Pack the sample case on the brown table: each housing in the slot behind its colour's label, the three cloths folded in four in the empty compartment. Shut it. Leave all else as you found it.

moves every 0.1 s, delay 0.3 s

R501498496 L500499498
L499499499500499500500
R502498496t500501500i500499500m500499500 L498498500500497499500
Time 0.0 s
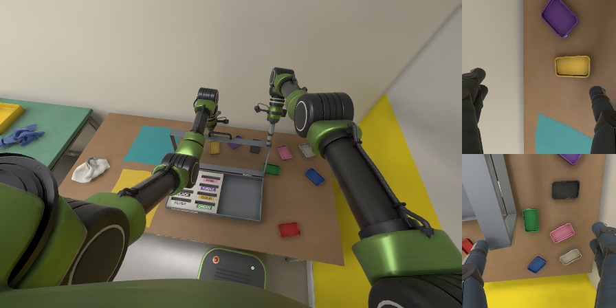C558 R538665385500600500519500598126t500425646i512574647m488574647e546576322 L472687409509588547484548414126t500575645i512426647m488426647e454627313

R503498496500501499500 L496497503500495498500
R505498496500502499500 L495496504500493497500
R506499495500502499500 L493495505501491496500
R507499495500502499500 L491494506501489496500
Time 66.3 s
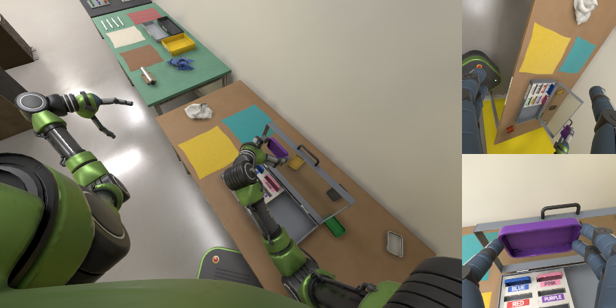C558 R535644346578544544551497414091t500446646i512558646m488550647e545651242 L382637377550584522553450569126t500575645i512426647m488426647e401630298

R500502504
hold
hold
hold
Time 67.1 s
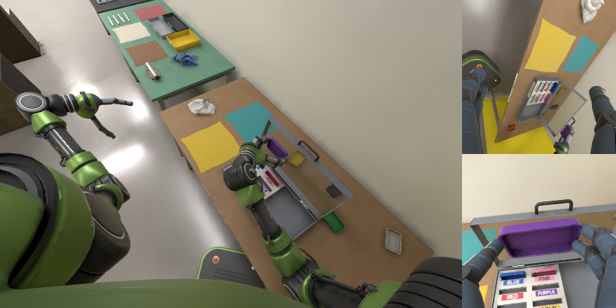C558 R535645345578545544551497414091t500446646i512558646m488550647e546651238 L382637375550584521553451569126t500575645i512426647m488426647e401630293

hold
hold
hold
hold
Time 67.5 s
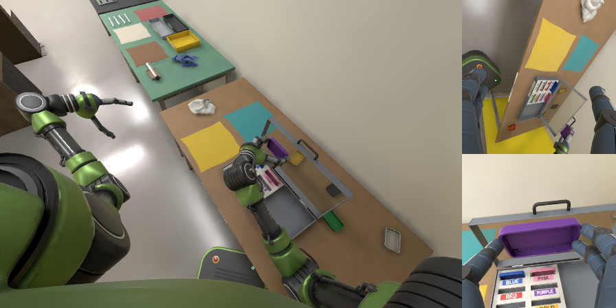C558 R535645346578544544551497414091t500446646i512558646m488550647e546651239 L382637376550584522553451569126t500575645i512426647m488426647e401631294

R501500497 L501499497
R501504498e499505501 L501503498e499504501
R501510499e499510502 L501509499e499510501
R501516500e499517502 L501516500e499516501
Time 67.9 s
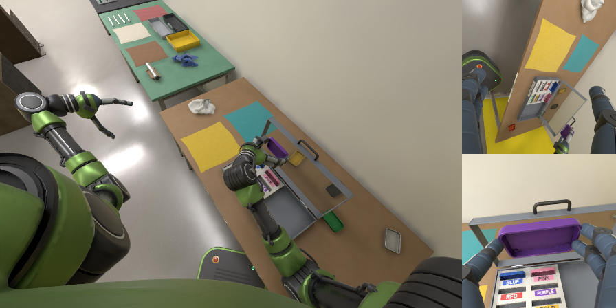C558 R535645345578545544551497414091t500446646i512558646m488550647e546651239 L382637376550584522553451569126t500575645i512426647m488426647e401631294

R501521500e499521501 L501521500e500521501
R501526499e500524500 L501526499e500524500
R501530498e501525499 L501529498e501526499
R501528498e500525500 L501527498e500526500
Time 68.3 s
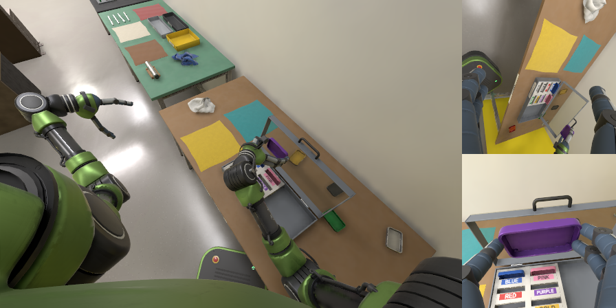C558 R535645346578545544551497414091t500446646i512558646m488550647e546650239 L382637376550584522553451569126t500575645i512426647m488426647e401630294

R501527498e500525500 L501527498e500525500
R501524499e499525501 L501524498e500524501
R501524499i500485501m500500499e499525501 L501524499e500524501
R501523499e499525502 L501522499e499524501
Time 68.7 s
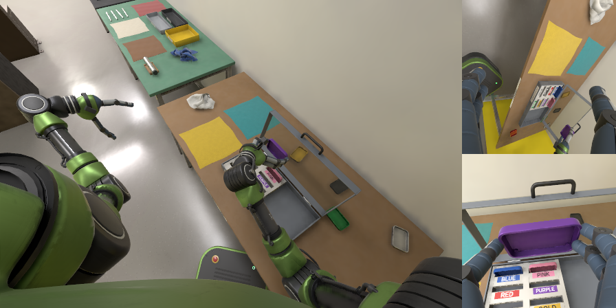C558 R535647345578544544550497414091t500446646i512558646m488550647e546650238 L382639376550584522553451569126t500575645i512426647m488426647e401630294

R500524499e499525501 L501523499e499525501
R500525498e499525501 L501524498e500525501
R501524498e499525501 L501524498e500525501
R501524498e499525501 L501524498e500525501
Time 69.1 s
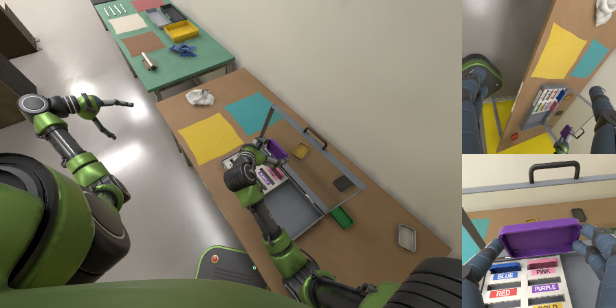C558 R535647346578544544551497414091t500446646i512558646m488551646e546650238 L382639376550584522553451569126t500575645i512426647m488426647e401630294

R501524499e499525501 L501524499e500525501
R501525499e499525501 L501524499e500525501
R501525499e499525501 L501524499e500525501
R501524499e499525501 L501523499e499525501
